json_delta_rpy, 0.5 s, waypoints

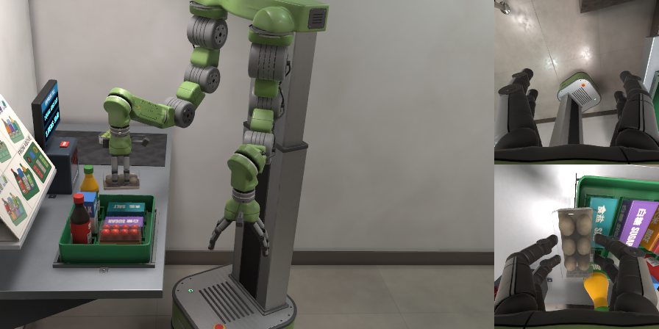R 483 1 139, 0 -1 -100, 34 94 -1, 51, tips 18 -34 146, 18 33 146, -18 33 146, -18 -34 146. L 322 488 126, 0 0 -100, 79 -62 0, 126, tips 18 74 147, 18 -74 147, -18 -74 147, -18 74 147. Base. Camera 1003 1508 968, -50 -75 -44, -85 52 8

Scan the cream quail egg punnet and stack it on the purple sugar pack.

{"right": {"position": {"x": 37.8, "y": 117.5, "z": -8.6}, "rotation": {"roll": 0.4, "pitch": 0.1, "yaw": -4.7}, "grip": 0.29, "thumb": {"thumb_x": 0.0, "thumb_y": 8.5, "thumb_z": -1.7}, "index": {"index_x": 0.0, "index_y": -13.7, "index_z": -2.6}, "middle": {"middle_x": 0.0, "middle_y": -13.7, "middle_z": -2.8}, "ring": {"ring_x": 0.0, "ring_y": 13.5, "ring_z": -2.7}}, "left": {"position": {"x": 0.2, "y": 0.4, "z": -0.4}}, "base": {"forward": 0.0, "left": 0.1, "turn_left": 0.0}}
